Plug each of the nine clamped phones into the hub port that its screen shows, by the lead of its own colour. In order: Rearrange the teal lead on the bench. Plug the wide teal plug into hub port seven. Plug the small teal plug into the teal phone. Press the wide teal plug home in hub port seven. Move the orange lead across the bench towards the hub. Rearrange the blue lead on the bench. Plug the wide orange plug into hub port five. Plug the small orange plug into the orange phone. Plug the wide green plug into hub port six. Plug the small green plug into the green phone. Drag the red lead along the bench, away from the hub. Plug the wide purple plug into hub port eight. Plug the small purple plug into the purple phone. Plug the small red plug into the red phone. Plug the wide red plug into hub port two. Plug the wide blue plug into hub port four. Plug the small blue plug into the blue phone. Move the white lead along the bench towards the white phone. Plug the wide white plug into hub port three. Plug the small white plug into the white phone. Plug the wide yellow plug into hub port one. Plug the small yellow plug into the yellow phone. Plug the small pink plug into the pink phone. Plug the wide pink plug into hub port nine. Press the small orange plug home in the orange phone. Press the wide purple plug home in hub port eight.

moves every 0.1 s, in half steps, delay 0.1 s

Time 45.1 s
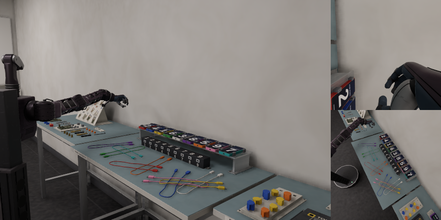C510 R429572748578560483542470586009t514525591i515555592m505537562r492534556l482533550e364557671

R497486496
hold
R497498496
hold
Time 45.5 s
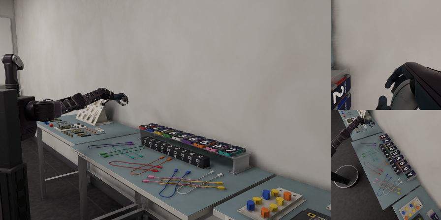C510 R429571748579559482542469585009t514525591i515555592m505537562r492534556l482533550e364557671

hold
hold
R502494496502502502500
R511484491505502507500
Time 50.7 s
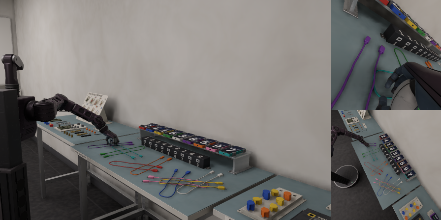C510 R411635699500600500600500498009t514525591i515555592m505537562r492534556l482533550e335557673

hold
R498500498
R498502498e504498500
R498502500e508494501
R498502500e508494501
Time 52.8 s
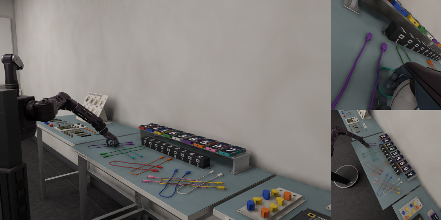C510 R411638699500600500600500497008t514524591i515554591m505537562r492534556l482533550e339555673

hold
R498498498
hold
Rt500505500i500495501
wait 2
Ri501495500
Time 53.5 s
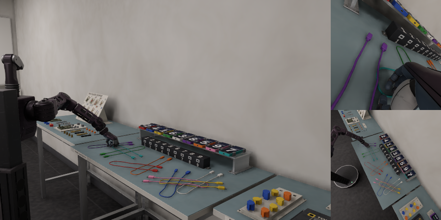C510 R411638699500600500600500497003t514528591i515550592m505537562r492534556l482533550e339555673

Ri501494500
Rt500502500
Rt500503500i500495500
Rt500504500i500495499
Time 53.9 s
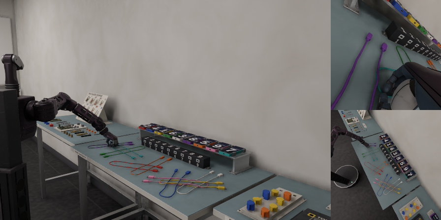C510 R411638699500600500600500497000t514530591i516544592m505537562r492534556l482533550e339555673

Rt500505500i501495499
R498502498t500505499i501496498
R496504498t500502498i500497498
Rt501509495i502492494m500500498r500500498l500500499
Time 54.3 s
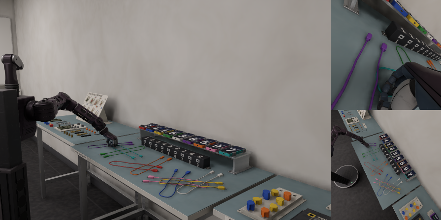C510 R411638699500600500600500497000t515532591i516543592m505537562r492534556l482533550e339555673

R498496498t502514491i503487490m500500497l500500498e504494500
R498476498t503516490i504485489r500500497l501500498e506472499
R502452496t502516490m500500497l501500498e508452497
R505432491m500500497r500500498l501500498e511430491
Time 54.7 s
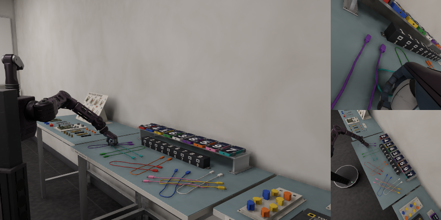C510 R411633699500600500600500497000t515532591i516542592m505537559r492534553l482533548e340549673

R512420483r500500498e518418486
R521418476m500500497r500500498l500500498e525418481
R525418473r500500498l500500498e527420477
R528420469m500500498r500500498e525428475
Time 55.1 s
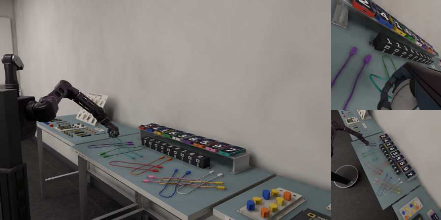C510 R416617695500600500600500497000t515532591i516542592m506537556r492534551l482533546e345532669

R530420467m500500498r500500498l500500498e522434472
R530424467m500500498r500501498
R528428469m500501498l500501499
R523430475r500501499l500501499
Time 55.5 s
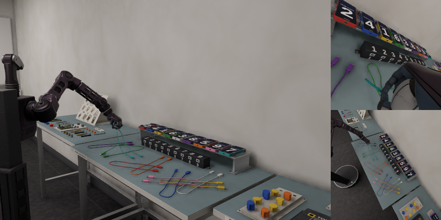C510 R422600688500600500600500497000t515532591i516542592m506537553r492534549l482533544e349519663

R519436480r500501499
R514440484l500501499
R510444487
R505450491r500501499
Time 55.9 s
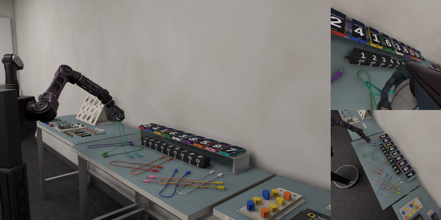C510 R426588685500600500600500497000t515532591i516542592m506538553r492535548l482535543e350511658

R503456492
R503460494
R502460496
R500462498
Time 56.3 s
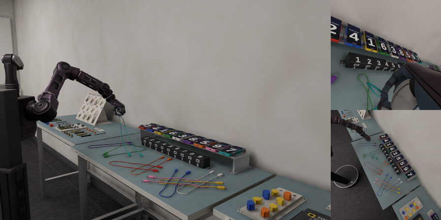C510 R427579684500600500600500497000t515532591i516542592m506538553r492536547l482535543e349507655

R498464498
R499464496
R500462496
R500462496
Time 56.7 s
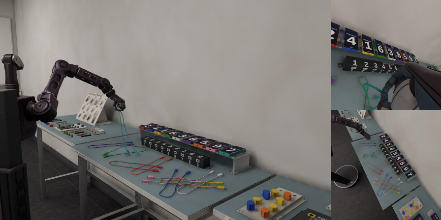C510 R428571683500600500600500497000t515532591i516542592m506538553r492536547l482535543e348505652

R499464496
R498464498
R500462498
R500464496
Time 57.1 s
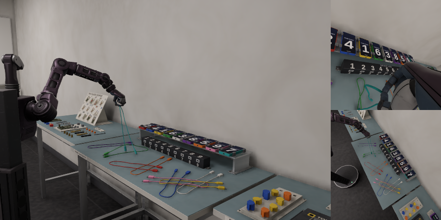C510 R428563683500600500600500497000t515532591i516542592m506538553r492536547l482535543e347503650

R500464496
R499462496
R498462498
R498462498
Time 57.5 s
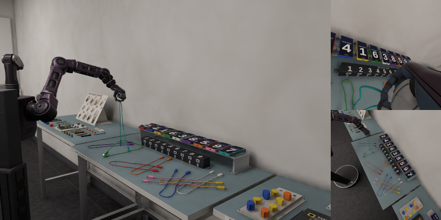C510 R428556682500600500600500497000t515532591i516542592m506538553r492536547l482535543e347501649

R500464496
R500464496
R500464496
R498468498
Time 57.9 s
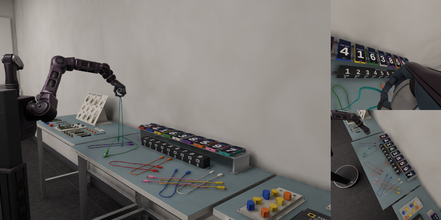C510 R429548682500600500600500497000t515532591i516542592m506538553r492536547l482535543e347500647

R498474498
hold
hold
hold
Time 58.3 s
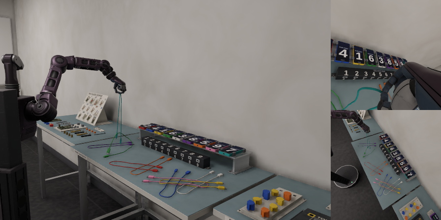C510 R429545682500600500600500497000t515532591i516542592m506538553r492536547l482535543e347499647

hold
hold
R496500500
hold
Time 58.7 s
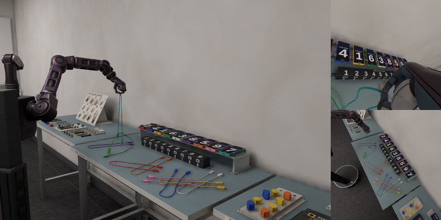C510 R429545682500600500600500497000t515532591i516542592m506538553r492536547l482535543e347499647

hold
hold
hold
hold
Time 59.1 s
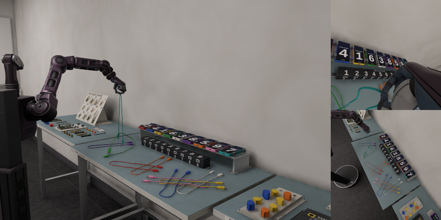C510 R429545682500600500600500497000t515532591i516542592m506538553r492536547l482535543e347499647

hold
hold
hold
hold
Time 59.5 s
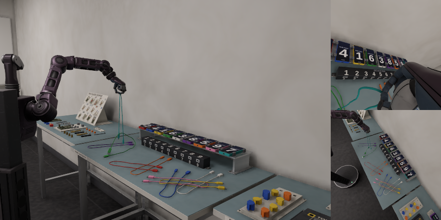C510 R429545682500600500600500497000t515532591i516542592m506538553r492536547l482535543e347499647

hold
hold
hold
R502498496
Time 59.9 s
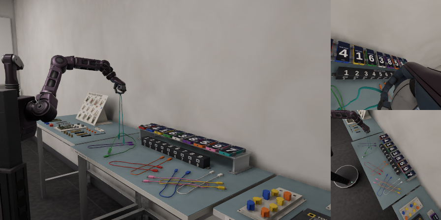C510 R429545682500600500600500497000t515532591i516542592m506538553r492536547l482535543e347499647

R523498481500508500500
R545498461500518500500
R565498448500526500500
R576498439500528498500
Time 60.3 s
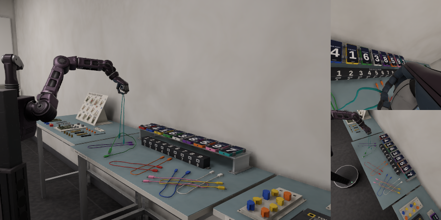C510 R438545675500600500599500486000t515532591i516542592m506538553r492536547l482535543e354501648

R578500437500530498500e563528514
R576498437500530498500e566540520
R578498437500530500500e574548519
R578498437500530500500e582544506
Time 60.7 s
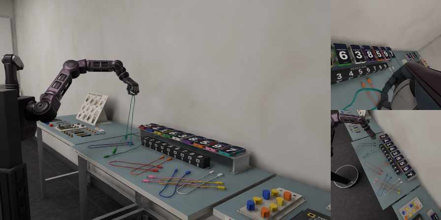C510 R456545662500600500593500464000t515532591i516542592m506538553r492536547l482535543e369508651

R578498437498530498500e588536487
R576502437498530498500e590534471
R563518445500528498500
R545536461502524498500
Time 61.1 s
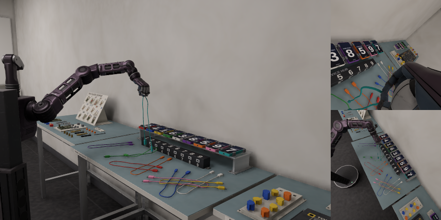C510 R472547649500600500583500445000t515532591i516542592m506538553r492536547l482535543e387516647

R505546495500514498500
R465548524500506500500
R445540540
R445532540e451506536
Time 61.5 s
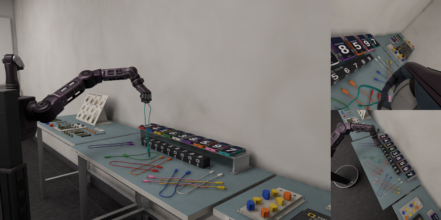C510 R469557652500600500579500439000t515532591i516542592m506538553r492536547l482535543e382520653

R449530536e454504531
R451530534e456508527
R451532534
R451534534
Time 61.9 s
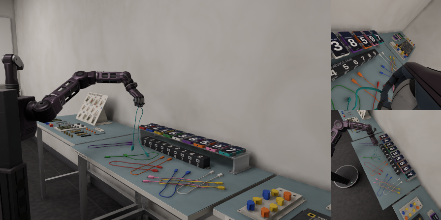C510 R459564660500600500579500439000t515532591i516542592m506538553r492536547l482535543e372522659

R451536534
R452536532
R454538533e462514517
R456540531e469504510
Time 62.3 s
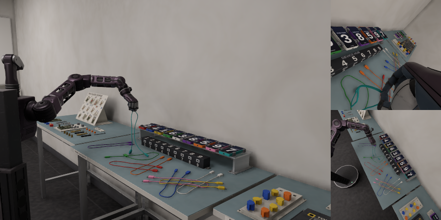C510 R449572668500600500579500439000t515532591i516542592m506538553r492536547l482535543e363526664

R456542529e473496505
R456544529e475496503
R458544529e480496502
R458544529e484498502
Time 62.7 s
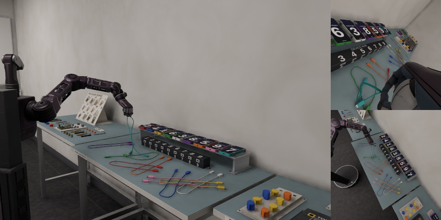C510 R440582674500600500579500439000t515532591i516542592m506538553r492536547l482535543e357526665

R460544527e486500502
R460548527e490504503
R463550526500500500500e491510505
R463550526e489518509
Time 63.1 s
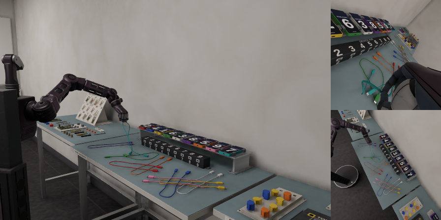C510 R432593681500600500579500439000t515532591i516542592m506538553r492536547l482535543e354527666

R463552524e486524512
R465552524e486528512
R467552522e488532513
R467554522e488534513
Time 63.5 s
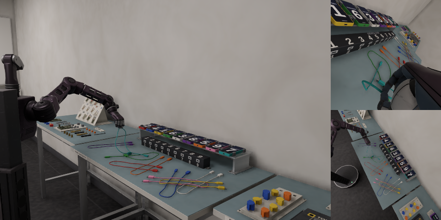C510 R425605686500600500579500439000t515532591i516542592m506538553r492536547l482535543e351533669

R469556522e493534511
R471558521e497538512
R472558519e495538509
R474558517e493542509
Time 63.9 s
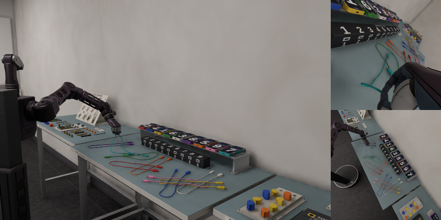C510 R418617691500600500579500439000t515532591i516542592m506538553r492536547l482535543e349541671

R476558515e499540508
R478560513e503540506
R480556512
R483552510
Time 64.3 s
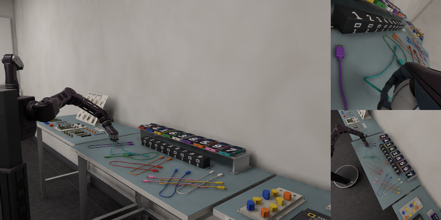C510 R414630694500600500579500439000t515532591i516542592m506538553r492536547l482535543e349550673

R487542506
R492532503
R496518501
hold
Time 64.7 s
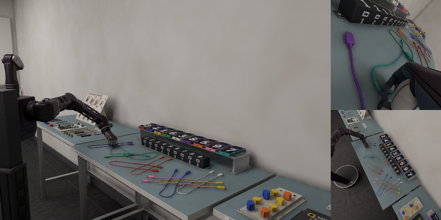C510 R412638695500600500579500439000t515532591i516542592m506538553r492536547l482535543e349556673

hold
hold
hold
hold
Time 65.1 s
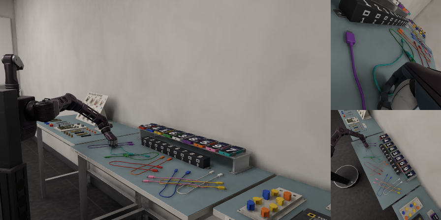C510 R412638695500600500579500439000t515532591i516542592m506538553r492536547l482535543e349556673

hold
R498496498
hold
hold
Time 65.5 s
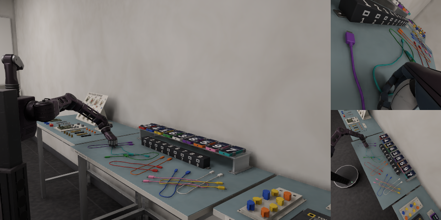C510 R412638695500600500579500439000t515532591i516542592m506538553r492536547l482535543e349556673

hold
hold
hold
hold
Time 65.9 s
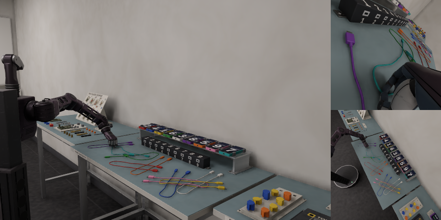C510 R412638695500600500579500439000t515532591i516542592m506538553r492536547l482535543e349556673

hold
hold
hold
Rt501508494i502494493m500500502r500499501l500500501
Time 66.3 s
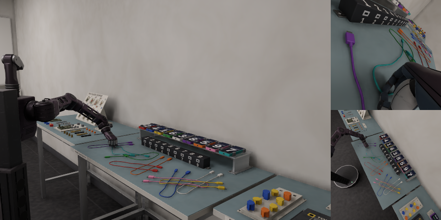C510 R412638695500600500579500439000t515532591i516542592m506538553r492536547l482535543e349556673

Rt500494500i499510499m500499506r500499503l501498505
Rt499483500i498521500m500499505r500498507l500498504
Rt499481501i497523500m500499507r500499505l501498506
Rt499484501i498515500
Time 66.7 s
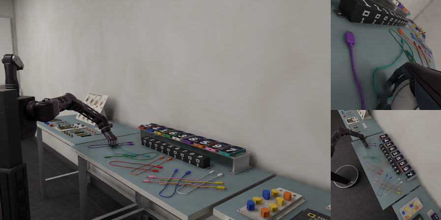C510 R412637695500600500579500439016t514520591i514560592m506537559r492534553l482533547e349556673

Rt499490499r500500502l500500502
Ri500501500l500500501
Rr500500502
hold
